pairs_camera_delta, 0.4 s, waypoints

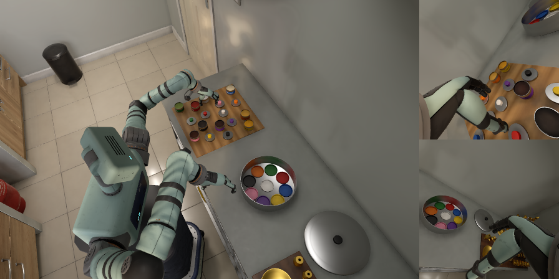R 28 162 936, 9 56 82, 99 2 -12, 81, tips 13 -10 103, 18 89 104, 3 90 105. L -5 -188 1449, 9 57 82, -99 14 1, 64, tips 13 -1 105, 18 -78 105, 4 -78 105. Base. Camera 1232, -9 -56 -82

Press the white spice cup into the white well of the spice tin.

R: position x=+0 y=+0 z=+0 | L: position x=-34 y=-77 z=+135 rotation rx=-0.5 ry=-5.1 rz=-7.7 grip=+1 thumb thumb_x=+0 thumb_y=+1 thumb_z=+0 index index_x=+0 index_y=+0 index_z=+0 middle middle_x=+0 middle_y=+0 middle_z=+0 | base forward=+0 left=+0 turn_left=+0.0
